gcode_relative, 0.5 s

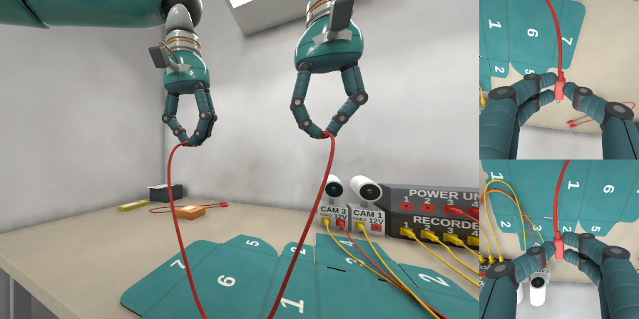R 462 -91 1112, 14 -1 -99, 14 99 1, 6, tips 0 -12 145, 12 11 146, -12 11 146. L 494 144 1104, 13 -1 -99, 14 99 0, 6, tips 0 12 144, 12 -10 146, -12 -11 146. Base. Head 7 0. Camera 195 11 1063, 99 12 0, 12 -99 0

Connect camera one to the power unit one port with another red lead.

T1 G91 G1 X0.0 Y0.0 Z0.0 A0.0 B0.0 C0.0 S0.0
T1 M100 (middle) 0.0 -1.0 0.2
T2 G91 G1 X0.0 Y0.0 Z0.0 A0.0 B0.0 C0.0 S0.0
M100 (base) -21.4 -60.7 -2.2
